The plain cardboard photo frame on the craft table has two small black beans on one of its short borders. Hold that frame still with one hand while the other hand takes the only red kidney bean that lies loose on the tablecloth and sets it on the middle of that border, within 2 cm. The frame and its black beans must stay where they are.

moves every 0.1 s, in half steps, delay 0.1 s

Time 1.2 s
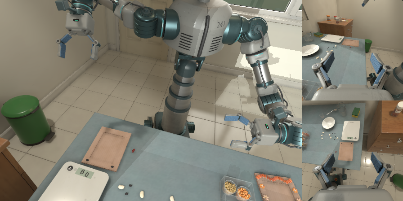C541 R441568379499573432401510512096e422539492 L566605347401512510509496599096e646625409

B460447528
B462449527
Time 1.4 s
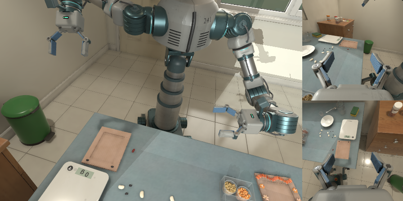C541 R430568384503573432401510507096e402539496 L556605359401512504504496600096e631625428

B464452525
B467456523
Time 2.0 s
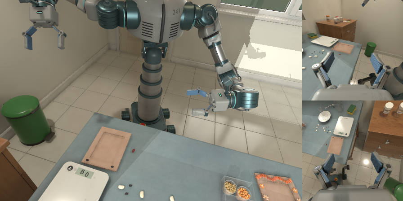C541 R411568391509573432401510498096e376538500 L540605377401513496495496600096e610625452

B491488507
hold
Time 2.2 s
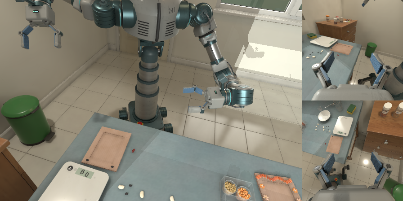C541 R409568392510573432401510496096e370538500 L537605380401513494494496600096e606625456

hold
hold
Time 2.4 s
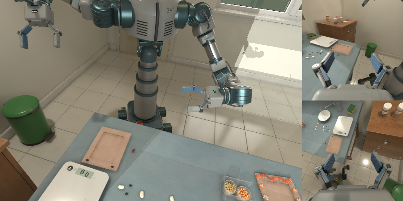C541 R408568392510573432401510496096e369538500 L537605380401513494493496600096e604625458

hold
hold
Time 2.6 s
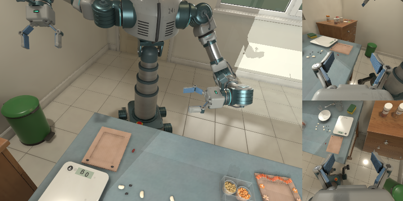C541 R410568391510573432401510496096e369538500 L538605380401512494493496600096e605625457

hold
hold
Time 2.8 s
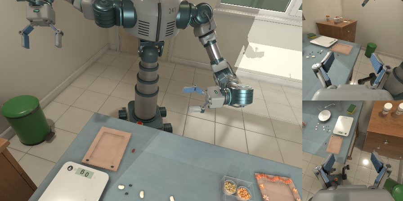C541 R409568392510573432401510496096e369538500 L538605380401512494494496600096e604625457

hold
hold
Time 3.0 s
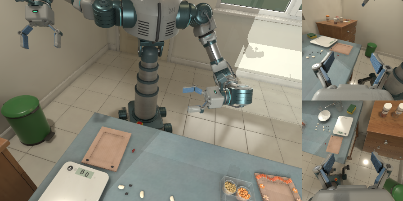C541 R409568391510573432401510496096e369539500 L537605380401512494494496600096e604625457

hold
R516516485499494501460 L480506491503492494460
R533538465499490501460 L461514480506484489460
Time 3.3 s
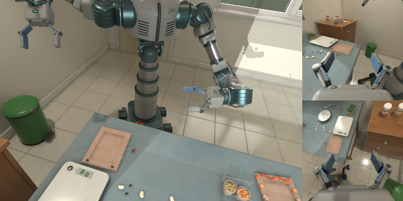C541 R409568391510573432401510496096e368539498 L537605380401513493493496600096e604625457

R543554452499486501460 L448520473506478486460
R550562448497484503460 L445524470506476483460
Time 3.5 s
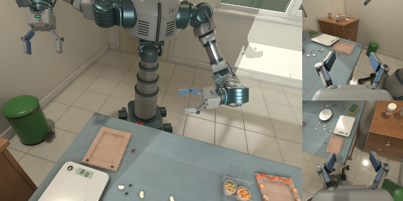C541 R412572388512573432401509492083e367539495 L533607378402517489488494599083e603625456

R556566451497482503460 L445524473507474482465
R557566455497482503478 L449524474509474483500
